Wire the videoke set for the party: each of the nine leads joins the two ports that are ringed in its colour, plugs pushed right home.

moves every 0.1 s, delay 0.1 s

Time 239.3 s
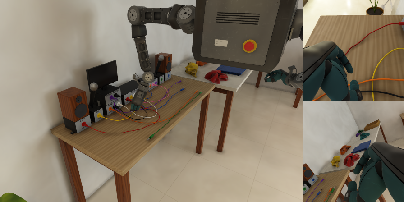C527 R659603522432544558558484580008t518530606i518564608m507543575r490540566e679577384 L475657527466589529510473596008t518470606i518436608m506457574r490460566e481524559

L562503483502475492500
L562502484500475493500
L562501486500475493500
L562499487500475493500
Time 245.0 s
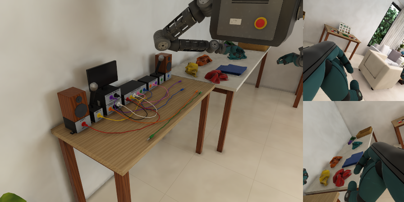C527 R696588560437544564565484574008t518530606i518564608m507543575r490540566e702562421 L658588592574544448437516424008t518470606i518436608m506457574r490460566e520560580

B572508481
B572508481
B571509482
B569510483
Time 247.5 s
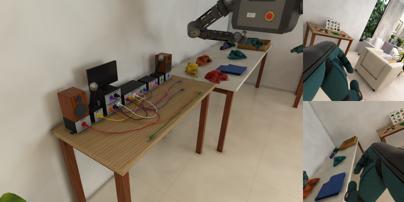C527 R751588619448544573576484563008t518530606i518564608m507543575r490540566e737562481 L716594657558555440421519442008t518470606i518436608m506457574r490460566e580555672

L476538502524513511500
L475539502525513512500
L473538502525514512500
L471538502524515512500
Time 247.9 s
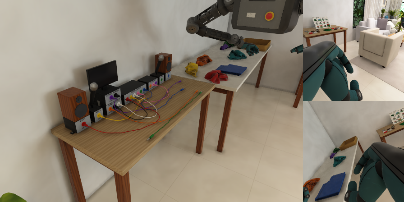C527 R752588619448544573576484563008t518530606i518564608m507543575r490540566e737562481 L705612658535582456408521466008t518470606i518436608m506457574r490460566e579550675

L467536503522517511500
L465534503520519511500
L462533503519521511500
L459533503519521512500
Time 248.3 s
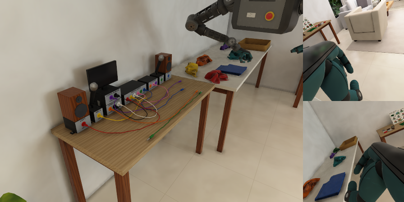C527 R752588619448544573576484563008t518530606i518564608m507543575r490540566e737562481 L689628660511597479401511496008t518470606i518436608m506457574r490460566e579544681

L457532503519520512500
L457531503519521512500
L457529504518522511500
L457526506516522511500
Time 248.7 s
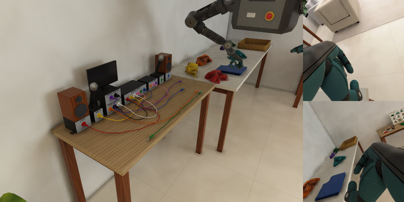C527 R752588619448544573576484563008t518530606i518564608m507543575r490540566e737562481 L670642662492599506404490528008t518470606i518436608m506457574r490460566e579540683

L456522507515523512500
L456520508513524512500
L456518508512525512500
L456517509512525512500
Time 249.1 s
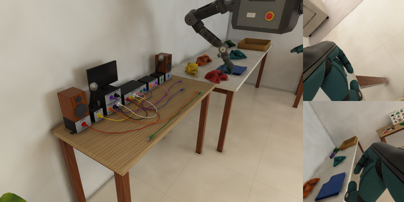C527 R752588619448544573576484563008t518530606i518564608m507543575r490540566e737562481 L651651666482593532423467554008t518470606i518436608m506457574r490460566e580536686

L456516509513525512500
L456515509512525512500
L457512509511525512500
L460510510509525512500
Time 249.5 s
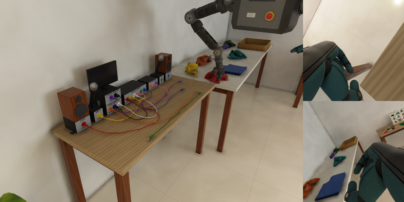C527 R752588619448544573576484563008t518530606i518564608m507543575r490540566e737562481 L632657671483582554455444570008t518470606i518436608m506457574r490460566e579535687

L461509510508526513500
L461507510507526514500
L462505511506526514500
L463505512506526513500
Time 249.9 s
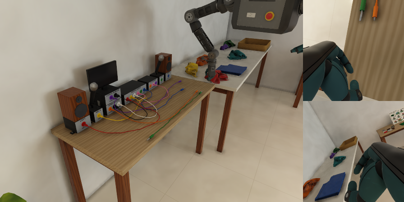C527 R752588619448544573576484563008t518530606i518564608m507543575r490540566e737562481 L615660675492573568495431573008t518470606i518436608m506457574r490460566e579534687

L464504511506526513500
L464503510506526513500
L467502510505526513500
L468502510504526514500
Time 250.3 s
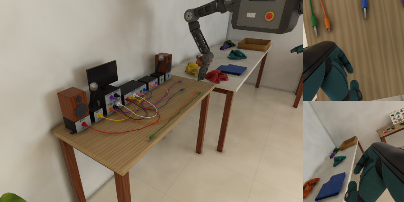C527 R752588619448544573576484563008t518530606i518564608m507543575r490540566e737562481 L601662680507567574535429561008t518470606i518436608m506457574r490460566e578534686

L470501509504526515500
L471501509503526515500
L472500510502526514500
L472499510502526514500
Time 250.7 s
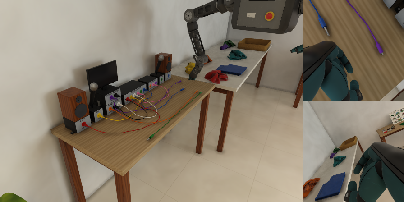C527 R752588619448544573576484563008t518530606i518564608m507543575r490540566e737562481 L588662684522567571569438537008t518470606i518436608m506457574r490460566e578534685

L473500509503526515500
L475501508503526515500
L476501508502526515500
L476501508501526516500
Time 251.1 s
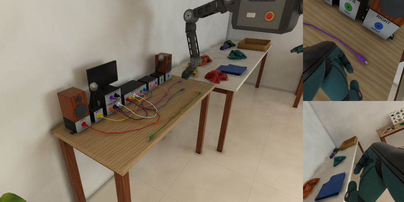C527 R752588619448544573576484563008t518530606i518564608m507543575r490540566e737562481 L577663687534570562589455503008t518470606i518436608m506457574r490460566e577536683

L478502507501526516500
L479503506501525516500
L480503506501525516500
L481503506501525516500
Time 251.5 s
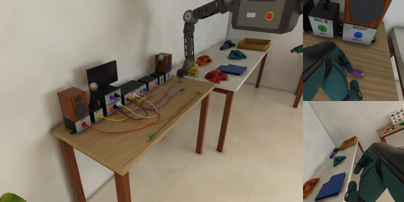C527 R752588619448544573576484563008t518530606i518564608m507543575r490540566e737562481 L568664689538579549591477467008t518470606i518436608m506457574r490460566e576538681

L481504505501526516500
L483506505501525515500
L486512504501519512500
L490519503500512508500
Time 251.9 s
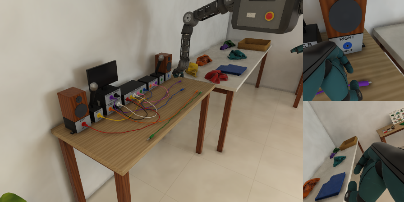C527 R751588619448544573576484563008t518530606i518564608m507543575r490540566e737562481 L560667691535587536576496435008t518470606i518436608m506457574r490460566e576543677

L495523501500506504500
L498522500
L500514500
L500505500
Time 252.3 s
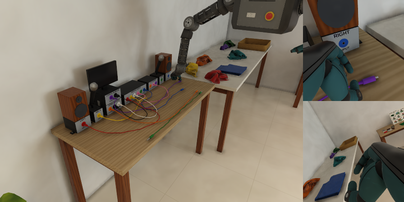C527 R752588619448544573576484563008t518530606i518564608m507543575r490540566e737562481 L558676691534588533570500429008t518470606i518436608m506457574r490460566e577551672

hold
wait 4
L499500500
hold
hold
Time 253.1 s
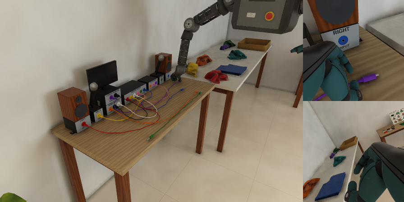C527 R752588619448544573576484563008t518530606i518564608m507543575r490540566e737562481 L558676691533588533571500429008t518470606i518436608m506457574r490460566e577551672

hold
L504507504t500495500i501505500
L508514507
L508515506
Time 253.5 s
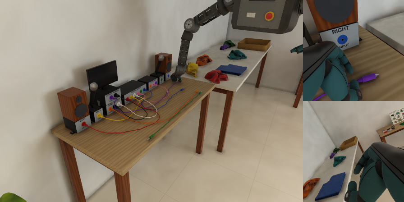C527 R751588619448544573576484563008t518530606i518564608m507543575r490540566e737562481 L559679693533588533570500429003t518467606i518440608m506457575r490460566e578553671

L503512502i500505500
L500507501t500499500i500505500
Lt500503500i500505500
Li500504501
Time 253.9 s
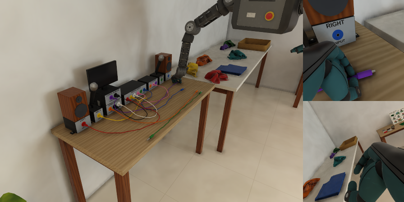C527 R751588619448544573576484563008t518530606i518564608m507543575r490540566e737562481 L560682694533588533570500429000t518465606i519445607m506457575r490460566e579556669

Lt499501500i500500501
Lt500498500i500501499m500500499r500500499
Lt500495499i501503498m500500497r500500497
hold
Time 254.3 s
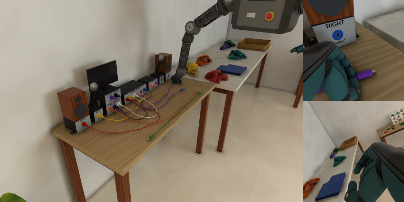C527 R751588619448544573576484563008t518530606i518564608m507543575r490540566e737562481 L560682694533588533570500429000t518465605i519447607m507457573r490460565e579556669

L501502499t500496499m500500497r500500497
Li500503499m500500497r500500497
Lm500500497
L501500499m500500497r500500497
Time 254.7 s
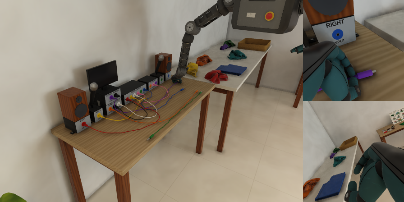C527 R752588619448544573576484563008t518530606i518564608m507543575r490540566e737562481 L560682694533588533570500429000t518464605i519447607m507457570r490460561e579556669

L501498499
L501494499t500496499i501504499m500500497r500499497
L500488501t500497499i501503499m500500497
L499485501t500498500i500502500m500499498r500498499
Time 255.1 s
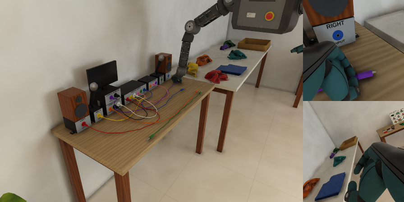C527 R752588619448544573576484563008t518530606i518564608m507543575r490540566e737562481 L560679693533588533571500429000t518464606i519447608m507457566r490459558e578553671

L500484500i500502499m500499500r500499501
L500485499m500500502r500500502
L500490500t500497499
hold
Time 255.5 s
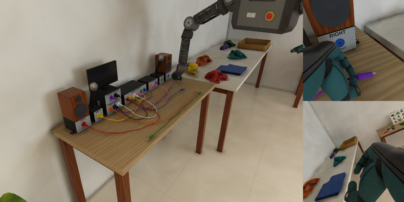C527 R751588619448544573576484563008t518530606i518564608m507543575r490540566e737562481 L560673694533588533571500429000t518464606i519447608m507456567r490458559e577548675

hold
hold
hold
L500489500
L499479498500499500500
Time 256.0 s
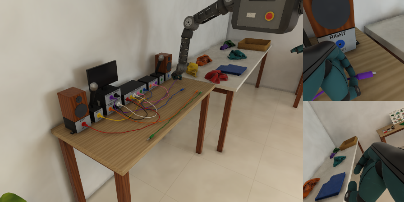C527 R752588619448544573576484563008t518530606i518564608m507543575r490540566e737562481 L560673693533588533571500429000t518464606i519447608m507456567r490459560e577546676

L494479494500492500500
L491487488501484500500
L487494482501476501500
L484497479501472501500
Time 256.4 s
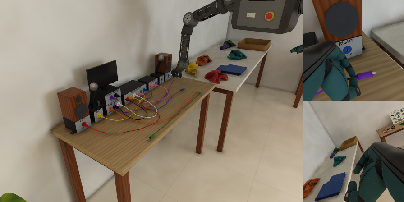C527 R752588619448544573576484563008t518530606i518564608m507543575r490540566e737562481 L557666690527588539581501442000t518464606i519447608m507456567r490459560e576541678

L483498478501471501500
L483498477501470502500
L483498478501470502500
L483498479501471501500t500496498i501504498m500500499
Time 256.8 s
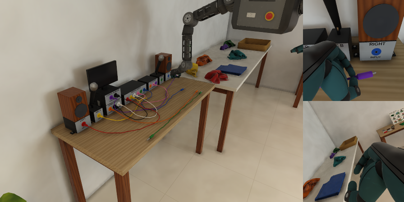C527 R752588619448544573576484563008t518530606i518564608m507543575r490540566e737562481 L549665681506588547598504482000t518464606i519447608m507456567r490459560e575541678

L483498479501471501500t500497499r500500499
L483498479501470501500
L483498479501470501500
L483498479500470501500t500496498
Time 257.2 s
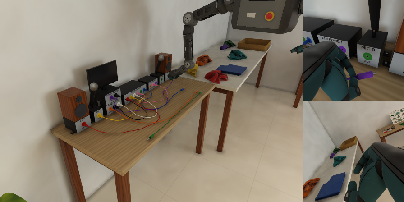C527 R752588619448544573576484563008t518530606i518564608m507543575r490540566e737562481 L541664671484587547597505525000t518464607i519447608m507456566r490459559e575540678

L483498480500470502500
L483498481501470502500i500504498m500499499
L484499483501471501500t500495497i500505497r500499499
L484500485500472501500t500497498i500503498e498497499
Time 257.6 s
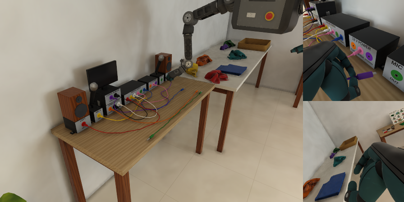C527 R752588619448544573576484563008t518530606i518564608m507543575r490540566e737562481 L533663662463586536576506564000t517464606i519447608m507456566r490459559e575538680

L483503489500476501500t501496498i501504498
L482507492500482501500i501503498
L481514499500490500500m500500501r500500501
L481518506r500501501
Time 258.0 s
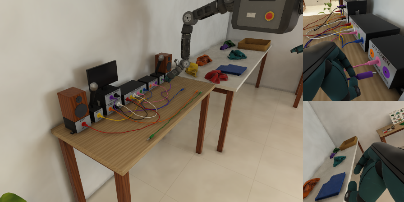C527 R752588619448544573576484563008t518530606i518564608m507543575r490540566e737562481 L526665658453585523553507585000t518464606i519447608m507455565r490458558e574541677

L484518509
L488516508t500496498i500504498
L493509505i500503498
hold
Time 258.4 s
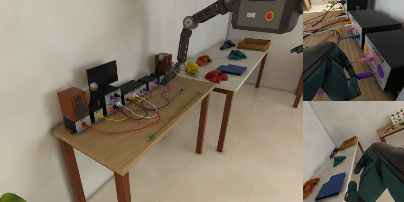C527 R752588619448544573576484563008t518530606i518564608m507543575r490540566e737562481 L519672661453585522552506585000t518464606i519447608m507455566r490458559e575548672

Lt500497499
hold
L499500499
L494501499499501499500
